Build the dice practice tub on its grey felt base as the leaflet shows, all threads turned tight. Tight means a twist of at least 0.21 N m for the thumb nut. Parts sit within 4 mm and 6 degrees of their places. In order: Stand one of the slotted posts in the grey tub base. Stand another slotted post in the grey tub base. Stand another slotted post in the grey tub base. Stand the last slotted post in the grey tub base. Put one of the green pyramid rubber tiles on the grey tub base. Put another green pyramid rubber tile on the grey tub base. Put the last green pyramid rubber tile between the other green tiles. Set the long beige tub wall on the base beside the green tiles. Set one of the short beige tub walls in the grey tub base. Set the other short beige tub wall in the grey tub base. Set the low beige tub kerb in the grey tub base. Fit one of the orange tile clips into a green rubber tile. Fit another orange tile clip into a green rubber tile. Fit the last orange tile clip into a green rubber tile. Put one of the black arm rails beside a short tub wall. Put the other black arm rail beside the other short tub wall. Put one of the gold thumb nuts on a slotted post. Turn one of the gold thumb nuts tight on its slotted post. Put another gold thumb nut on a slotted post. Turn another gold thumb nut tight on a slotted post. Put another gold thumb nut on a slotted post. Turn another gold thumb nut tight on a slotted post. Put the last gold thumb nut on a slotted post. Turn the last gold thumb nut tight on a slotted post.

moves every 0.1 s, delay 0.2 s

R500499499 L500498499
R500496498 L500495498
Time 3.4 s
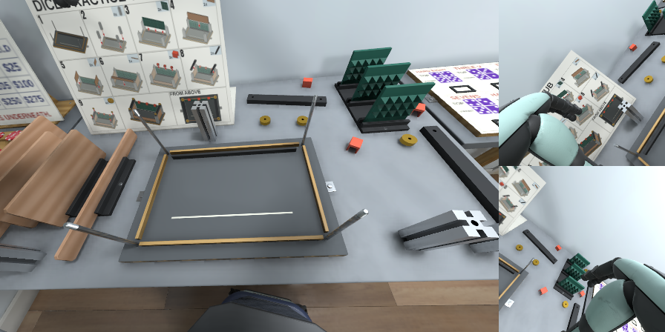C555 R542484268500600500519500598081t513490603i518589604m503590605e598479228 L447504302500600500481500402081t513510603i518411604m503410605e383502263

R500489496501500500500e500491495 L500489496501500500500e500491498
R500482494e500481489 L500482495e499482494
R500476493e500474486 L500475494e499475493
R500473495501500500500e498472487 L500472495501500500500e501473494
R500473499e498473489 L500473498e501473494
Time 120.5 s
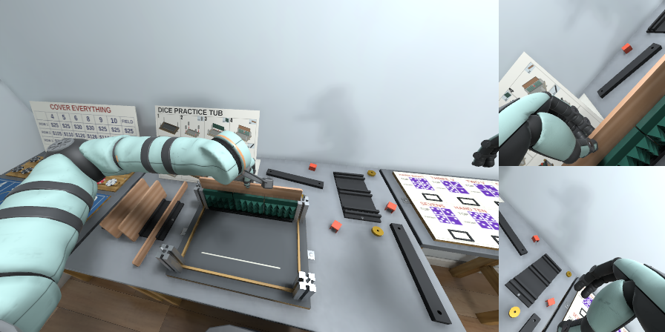C542 R596546297500600500520500598040t512513605i520566605m506566605e626520211 L495585331500600503478503403001t513468604i520454605m506454605e415546312

hold
L500503499
L500508499
L499512499
L499513499t501490497m499507497
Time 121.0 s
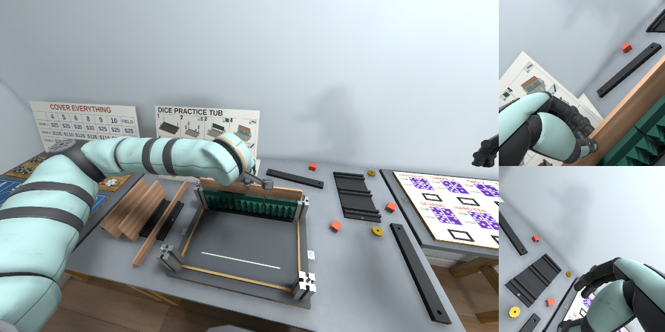C542 R596546297500600500520500598040t512513605i520566605m506566605e626520211 L496586331500600503478503403001t513468604i520454605m506454605e415547312

L499513499
L499509499
L499504499
hold
hold
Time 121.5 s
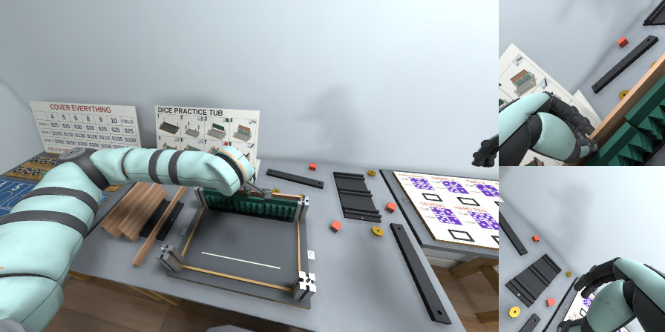C542 R596546297500600500520500598040t512513605i520566605m506566605e626520211 L495593331500600503478503403002t513469605i520454605m505455605e415552312

L500498499
hold
hold
Lt501492497i499504498m500505497
Lt500497499i500501499m500502499
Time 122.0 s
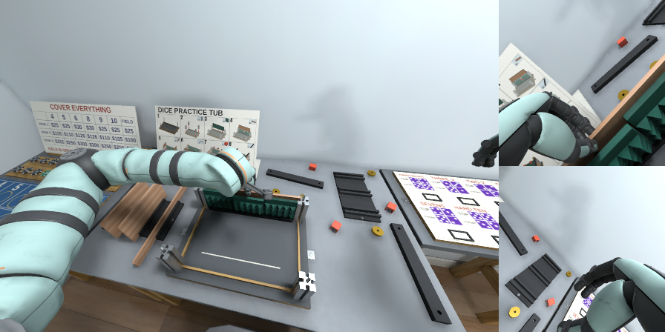C542 R596546297500600500520500598040t512513605i520566605m506566605e626520211 L496594331500600503478503403002t513469605i520454605m505455605e415552312

Lt500501500i500499500m500499500
Lt500501500i500498500m500498500
Lt500502500i500498500m500498500
Lt500502500i500497500m500498500
Lt500505500i500494500m500494500
Lm500494500
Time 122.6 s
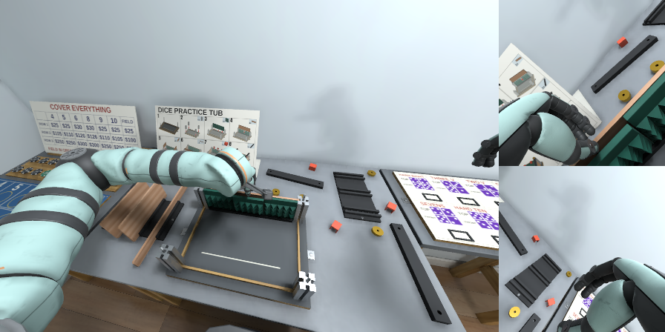C542 R596546297500600500520500598040t512513605i520566605m506566605e626520211 L496593331500600503478503403006t513471605i520452605m505452605e415552312

hold
L499499499
L499498499
L498493499500501500500
L497488499500503500500t500503500i500497500m500497500
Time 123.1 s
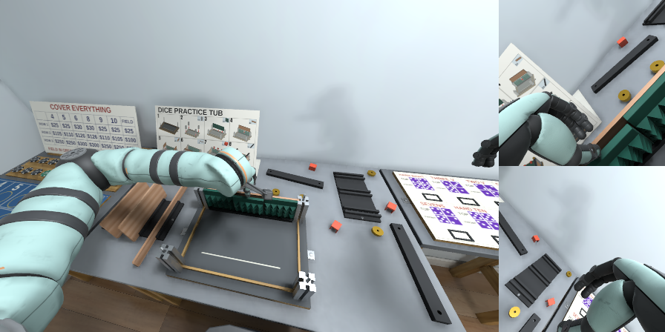C542 R596546297500600500520500598040t512513605i520566605m506566605e626520211 L496593331500600503478503403016t513475605i520447605m506446605e415552312

L495487498499506500500e492500497
L493489498500508500500e488502495
L492492498500509500500
L492494498500509500500
L492495498500509500500
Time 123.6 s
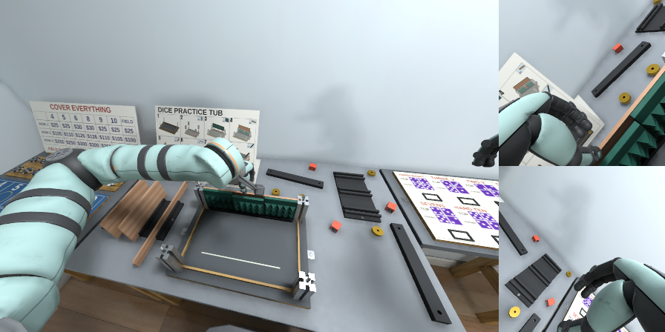C542 R596546297500600500520500598040t512513605i520566605m506566605e626520211 L493588330500600503467503406021t513478605i520444605m506444605e410551310

L492495498500510500500
L492496498499510500500
L491496498499510500500
L490496498500513500500
L488495497500515500500
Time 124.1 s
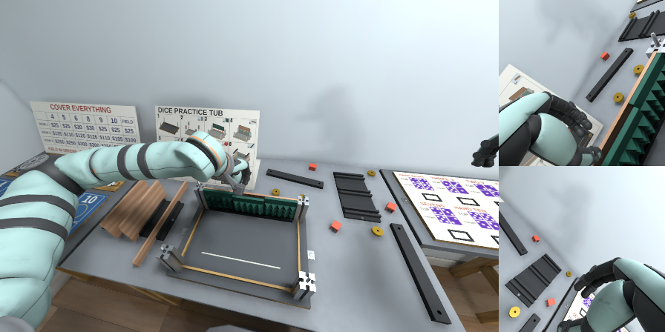C542 R596546297500600500520500598040t512513605i520566605m506566605e626520211 L489587330501600502451502413022t513478605i520444605m506443605e404552307

L486494497500517500500
L486494497500518500500
L486494497499518500500
L486494497499518500500
L486495497500518500500
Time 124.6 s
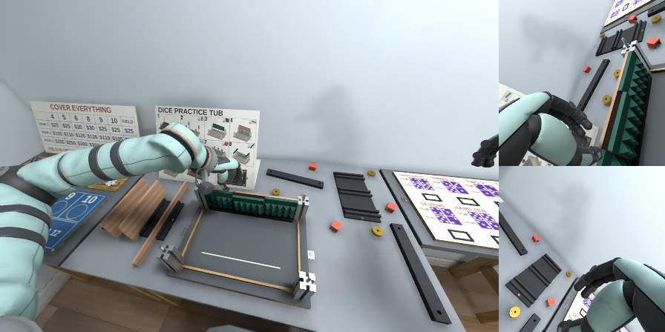C542 R596546297500600500520500598040t512513605i520566605m506566605e626520211 L483584329501600502427502432022t513478605i520444605m506443605e394552300

L485495497500519500500
L486494497500519501500
L486494497500518501500
L486494497500518500500
L486495497499519500500
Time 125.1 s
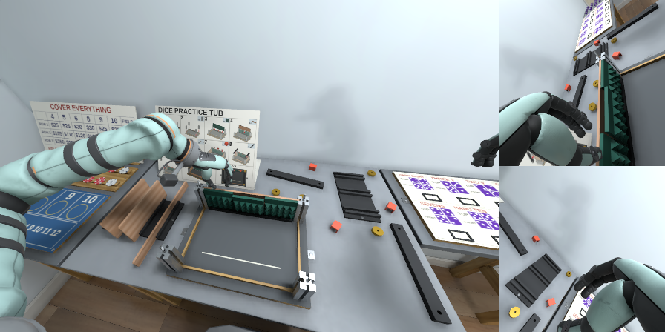C542 R596546297500600500520500598040t512513605i520566605m506566605e626520211 L475582327501600501406501465022t513478605i520444605m506443605e386551292

L486495496499519501500
L486494496500518501500
L487494497500517501500
L487495497500517501500
L489496497500515501500
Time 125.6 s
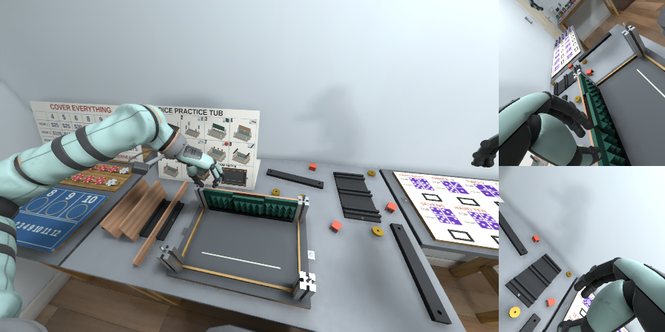C542 R596546297500600500520500598040t512513605i520566605m506566605e626520211 L467579326501600500400501499022t513478605i520444605m506443605e384551290

L491496498500512500500
L493496498500508500500
L495497498500505501500
L498498499500503501500
hold
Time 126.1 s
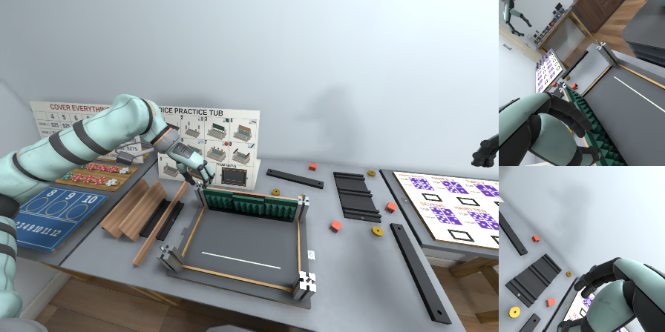C542 R596546297500600500520500598040t512513605i520566605m506566605e626520211 L462578325500600500402500520022t513478605i520444605m506443605e384551290

hold
hold
B500503500
B499513500
L498499499 B497527500
B496539500
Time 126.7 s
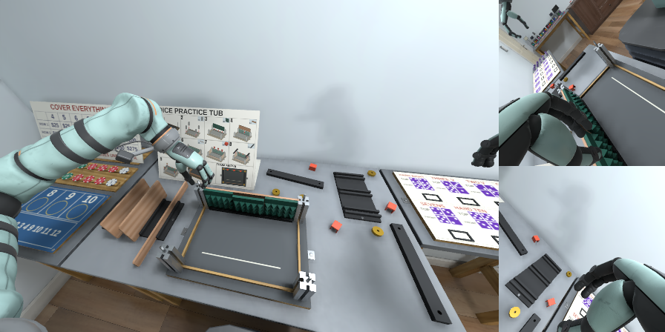C542 R596546297500600500520500598040t512513605i520566605m506566605e626520211 L462578325499600500402499521022t513478605i520444605m506443605e384551291

B495549501
B494556501
B494559501
B494557501
B495553501
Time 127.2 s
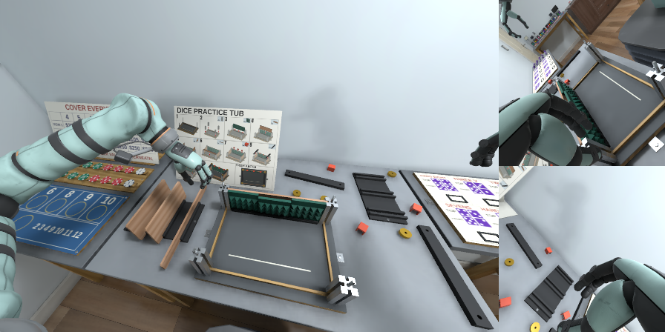C542 R595545297500600500520500598040t512513605i520566605m506566605e626520211 L462578325500600500402500521022t513478605i520444605m506443605e384551290

B495545500
B496534500
B498521501
hold
hold
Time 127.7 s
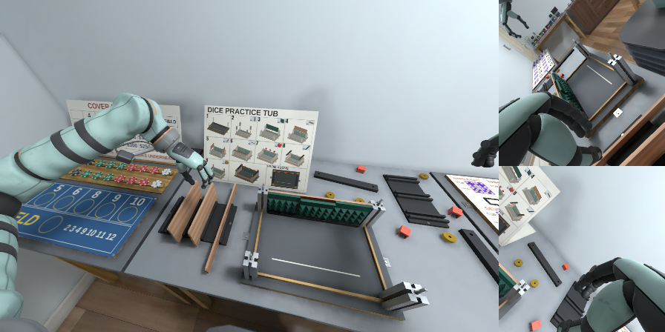C542 R596545297501600500520500598040t512513605i520566605m506566605e628520211 L463578325500600499402500521022t513478605i520444605m506443605e386551290

hold
hold
L495499499500500499500
hold
L498499499
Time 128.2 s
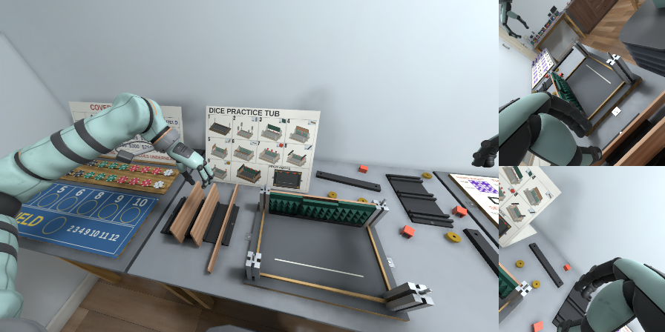C542 R596546297500600500520500598040t512513605i520566605m506566605e625520211 L462578325499600500402499521022t513478605i520444605m506443605e383551291

hold
hold
hold
L500504498
L499511498
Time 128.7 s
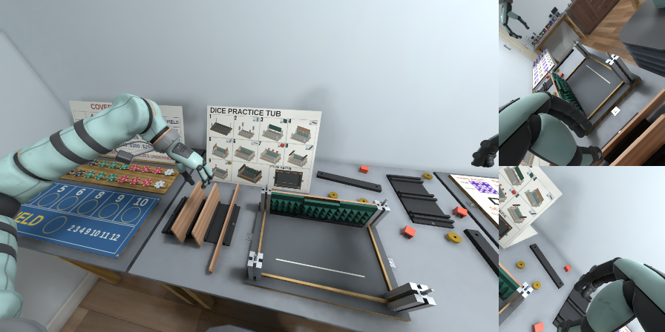C542 R596546297500600500520500598040t512513605i520566605m506566605e626520211 L462578325500600500402500521022t513478605i520444605m506443605e384551290

L499516498
L500519498501500500500
L500521499
L500520499
L499517499
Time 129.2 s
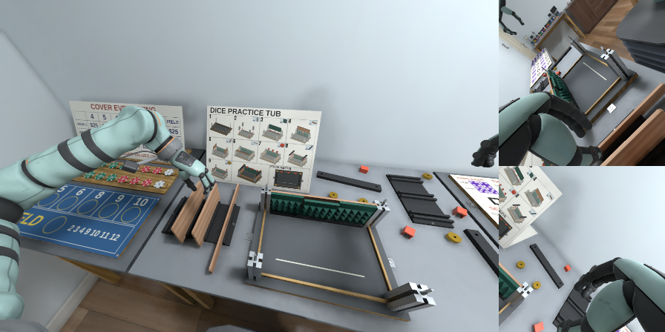C542 R596546297500600500520500598040t512513605i520566605m506566605e626520211 L462586325500600500402500521022t513478605i520444605m506443605e383556289

L499512499
L500506499
L500501499
hold
hold
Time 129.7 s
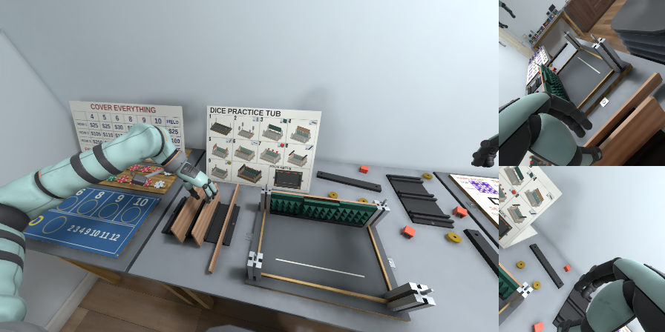C542 R596546297500600500520500598040t512513605i520566605m506566605e626520211 L462594325500600500402500521022t513478605i520444605m506443605e383559289

L499502499
L499507499
L499511499
L499513499t500497500i500501500m500503500
L499512499500500500500i500500501m500501500
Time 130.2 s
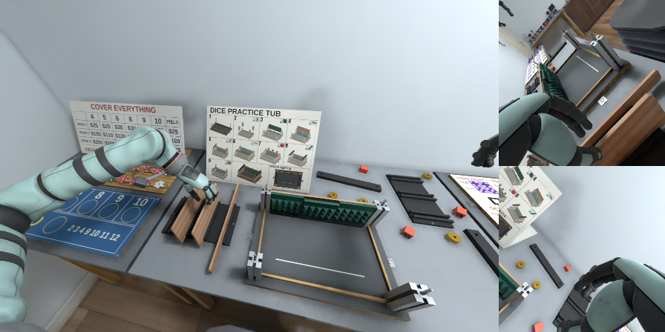C542 R596546297500600500520500598040t512513605i520566605m506566605e626520211 L462596325500600500402500521022t513478605i520444605m506443605e383560288

L499509499t500493498i500502500m500503499
L500504499t500498500i500503500m500502500
L500500499t500496499i500502499
Lt500502501i500502500
Lt500499500m500501500
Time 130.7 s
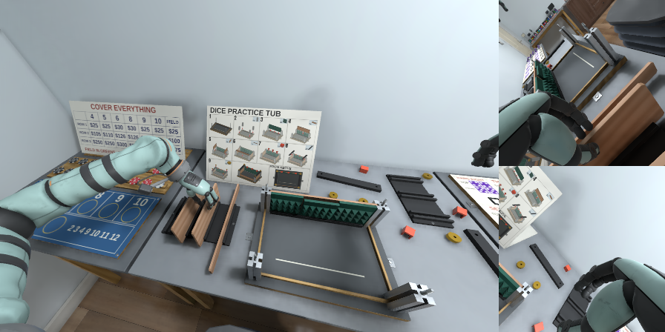C542 R596546297500600500520500598040t512513605i520566605m506566605e626520211 L462602325500600500402500521014t513473604i520446605m506447605e383563288

Lt500495499i499503500m500503499
Lt500497500i500503500m500505500
Lt500497500i500504500
Lt500498501i500504501m500504501
Li500504500m500505500
Lt500497500i500505500m500505500
Lt500501500i500506500m500501500
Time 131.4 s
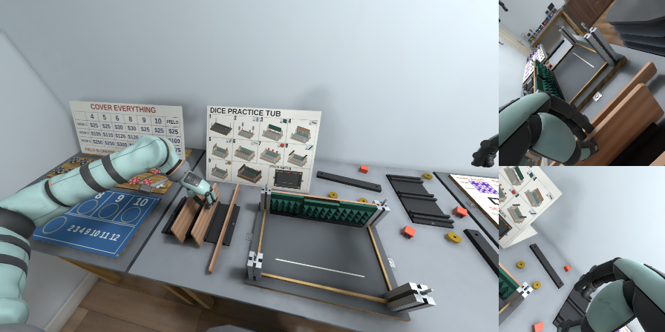C542 R596546297500600500520500598040t512513605i520566605m506566605e626520211 L462601325500600500402500521005t513469604i520451606m506452606e383563288

Li500506500
Lt500494498i499501498m500503498
Lt501488497i499502498m499505498
Lt501485495i499502497m499506497
Li499504498
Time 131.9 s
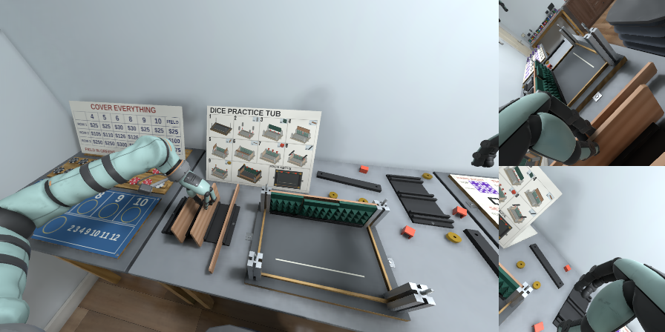C542 R596546297500600500520500598040t512513605i520566605m506566605e626520211 L462601325500600500402500521004t513471605i520456606m506454605e383563288

Lt501489496i499505498
hold
Lm500507497
hold
L500498499
L500493499
L500486499
L502478498
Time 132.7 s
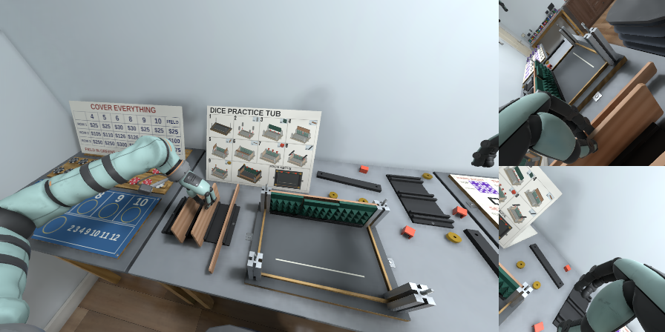C542 R596546297500600500520500598040t512513605i520566605m506566605e626520211 L462601325500600500402500521002t513468604i520454605m506454605e383563288

L506472496
L514469493
L522468490
L528470488
L532474487
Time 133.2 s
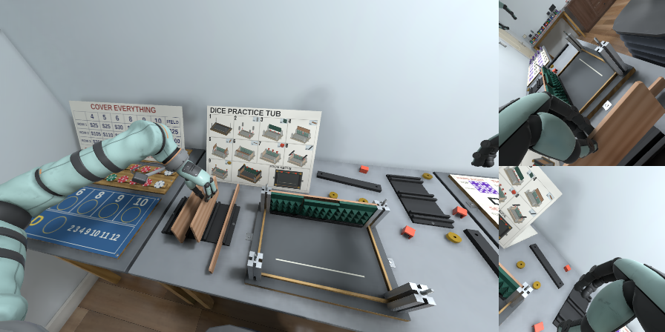C542 R596545297500600500520500598040t512513605i520566605m506566605e626520211 L465590324500600500402500521001t513468604i520454605m506454605e384557290

L531479487
L528483488
L523486490
L519489492
L517491492
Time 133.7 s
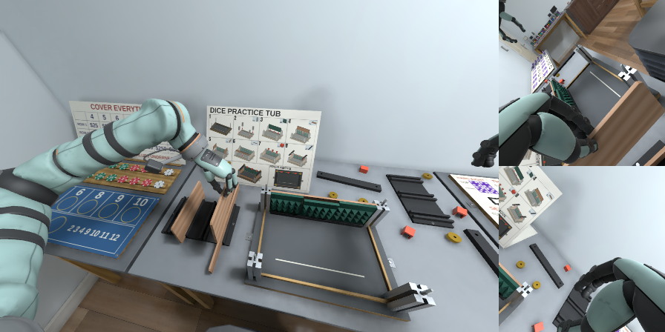C542 R596546297500600500520500598040t512513605i520566605m506566605e626520211 L482577317499600500402499521001t513468604i520454605m506454605e394552300

L516491492
L516491493
L517491493
L517492492
L516493492
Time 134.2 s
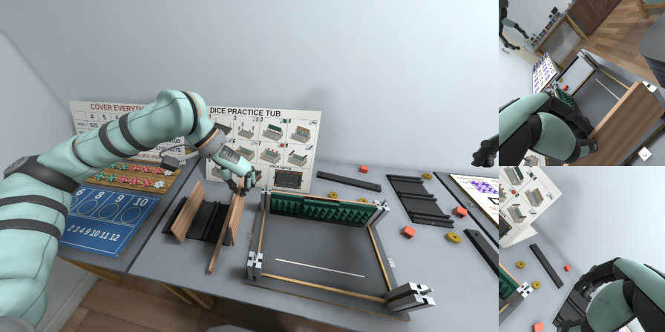C542 R596546297500600500520500598040t512513605i520566605m506566605e626520211 L492572313500600500402500521001t513468604i520454605m506455605e402550306

L516494492
L516496493
L512501494
L507505496
L502504498500500499500
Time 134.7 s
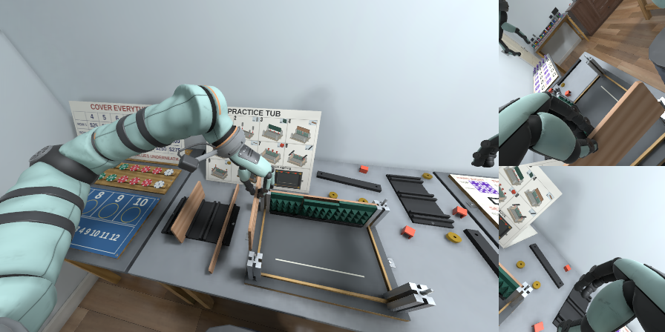C542 R596546297500600500520500598040t512513605i520566605m506566605e626520211 L501570310500600500402499521001t513468604i520454605m506455605e410548310

hold
hold
hold
hold
hold
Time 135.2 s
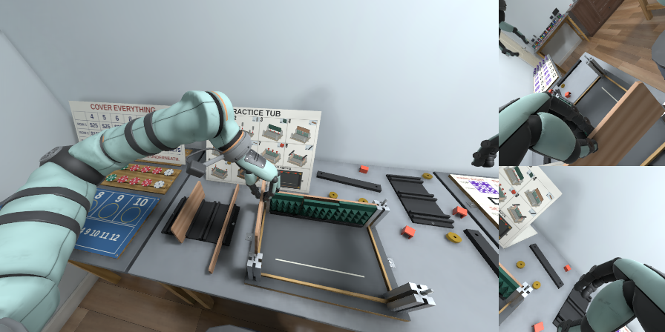C542 R596546297500600500520500598040t512513605i520566605m506566605e626520211 L503571309500600500402500521001t513468604i520454605m506455605e412549311

hold
L498499500
hold
hold
hold
L500500498501501500500
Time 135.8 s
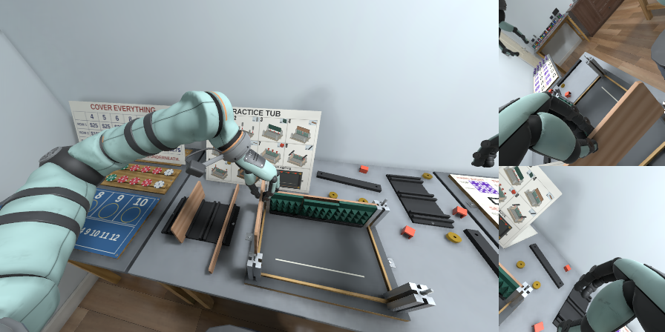C542 R596546297500600500520500598040t512513605i520566605m506566605e626520211 L503572309500600500402500521001t513468604i520454605m506455605e412550310

L500501498502502499500
L500502498502502499500
L500502498502502499500
hold
hold
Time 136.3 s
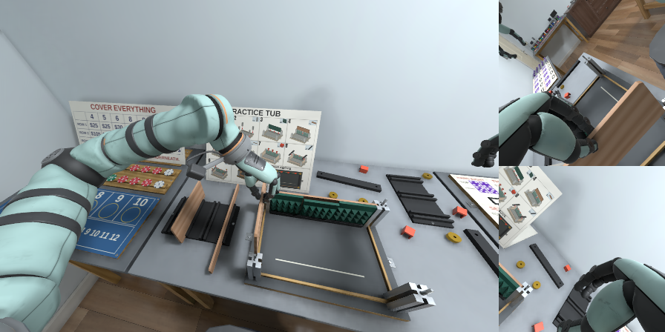C542 R596546297500600500520500598040t512513605i520566605m506566605e626520211 L504573309501600502403501523001t513468604i520454605m506455605e412551310

hold
L500500499
L500503499500501499500
L499504499
L499504499
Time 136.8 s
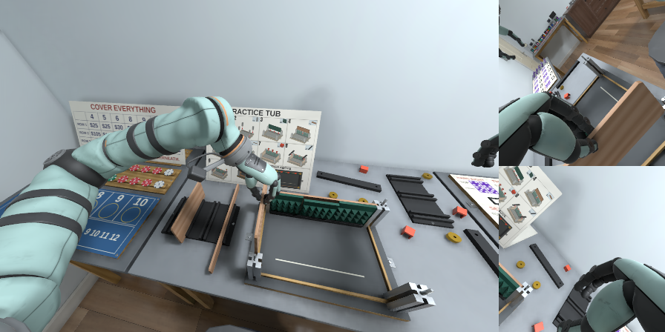C542 R596546297500600500520500598040t512513605i520566605m506566605e626520211 L504574309502600503403501524001t513468604i520454605m506455605e412551311

L499504499m499507496
L499504498
hold
hold
L499499500
